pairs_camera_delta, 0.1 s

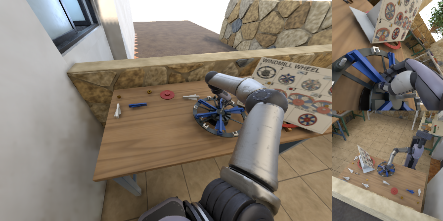R 337 -35 677, 4 68 73, 95 20 -24, 7, tips 13 29 105, 20 49 105, 5 48 105, -9 36 47. Base. Head -26 46. Camera 536, 0 -70 -72

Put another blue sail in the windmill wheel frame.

position x=+0 y=+0 z=+0 grip=+4 thumb thumb_x=+0 thumb_y=-2 thumb_z=+0 index index_x=+0 index_y=+3 index_z=+0 middle middle_x=+0 middle_y=+3 middle_z=+0 ring ring_x=+0 ring_y=+0 ring_z=+1 | base forward=+0 left=+0 turn_left=+0.0 | head pan=+0.1 tilt=+0.0
